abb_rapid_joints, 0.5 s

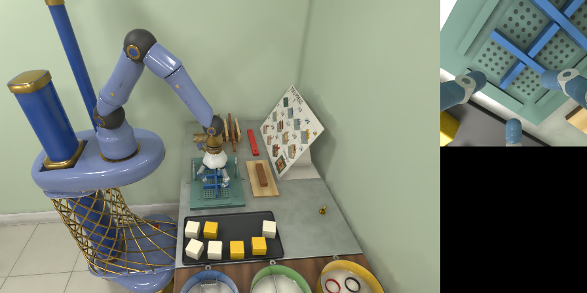R joints 27 32 8 116 -8 32 -21, 446 -143 98, 0 0 -100, 99 13 0, 61, tips 0 -38 146, 34 19 147, -33 19 147. Torso joints 575. Base. Camera 420 -879 817, 5 80 -60, 100 -8 -2
MoveAbsJ [26.9,31.8,7.8,116.1,-7.6,32.3,-21.5], vmax, fine, tool0;
g_MoveTo 60.7;
Set_thumb [0.0,-38.1,146.0];
Set_index [33.5,18.9,146.9];
Set_middle [-33.2,19.4,146.8];
Set_torso [574.8];
Set_base [0.0,0.0,0.0];

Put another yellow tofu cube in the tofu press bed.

MoveAbsJ [50.1,37.5,15.2,105.9,-14.8,38.0,-63.4], vmax, fine, tool0;
g_MoveTo 60.0;
Set_thumb [0.0,-38.2,146.0];
Set_index [33.4,18.8,146.9];
Set_middle [-33.0,19.0,146.4];
Set_base [0.2,0.1,0.0];
